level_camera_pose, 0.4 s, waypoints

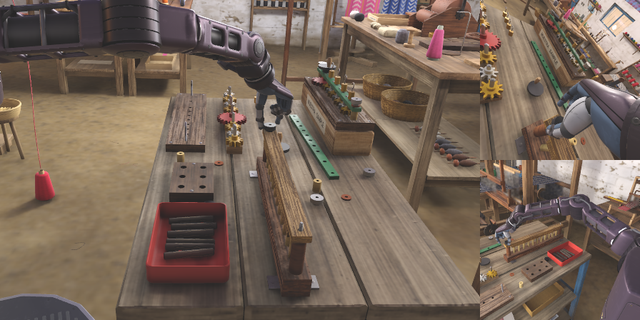R 87 358 953, 0 100 0, 79 0 62, 25, tips 10 11 105, 12 62 105, 6 37 62, -8 34 55, -18 33 50. Base. Camera 482, 2 43 90, 100 -5 0
R522590488500600500579500562025t500500500i500500500m500500500r500500500l500500500 B500500500

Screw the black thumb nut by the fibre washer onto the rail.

R521590483500600501579500561016t505508499i500499500m500500499l499500500 B500500501
